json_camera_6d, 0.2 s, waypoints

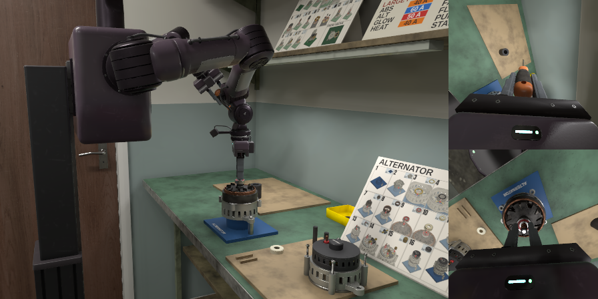R 53 86 1277, 0 99 17, -5 -17 98, 20. L -4 -199 1480, 59 71 38, 79 -60 -13, 31. Base. Camera 494, 0 -99 -17
{"right": {"position": [0.053, 0.086, 1.277], "rotation": [-0.999, 0.008, -0.047, -0.048, -0.168, 0.985], "gripper": 0.020}, "left": {"position": [-0.004, -0.199, 1.480], "rotation": [-0.135, -0.382, 0.914, 0.792, -0.596, -0.132], "gripper": 0.031}, "base": [0.000, 0.000, 0.000]}

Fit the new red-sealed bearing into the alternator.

{"right": {"position": [0.054, 0.074, 1.276], "rotation": [-0.999, 0.007, -0.048, -0.048, -0.168, 0.985], "gripper": 0.020}, "left": {"position": [-0.003, -0.198, 1.481], "rotation": [-0.135, -0.381, 0.915, 0.793, -0.595, -0.131], "gripper": 0.023}, "base": [0.000, 0.000, 0.000]}
